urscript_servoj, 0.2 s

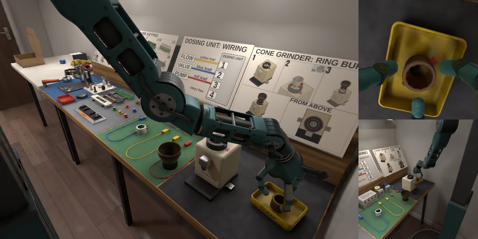R joints 41 25 49 17 -34 146, 465 -330 848, 1 -12 -99, -94 34 -5, 60, tips 0 -38 152, 33 19 152, -33 19 152. Torso joints 835. Base. Camera -36 -449 1355, 58 65 -49, 75 -67 -1
servoj([0.7198, 0.4449, 0.8598, 0.3043, -0.5898, 2.5405])
rq_move(152)
set_thumb([0.000, -0.038, 0.152])
set_index([0.033, 0.019, 0.152])
set_middle([-0.033, 0.019, 0.152])
set_torso([0.835])
set_base([0.000, 0.000, 0.0000])

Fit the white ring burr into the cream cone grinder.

servoj([0.6907, 0.4116, 1.0241, 0.2706, -0.7122, 2.6186])
set_thumb([0.000, -0.037, 0.152])
set_middle([-0.032, 0.019, 0.152])
set_base([0.000, 0.000, 0.0001])
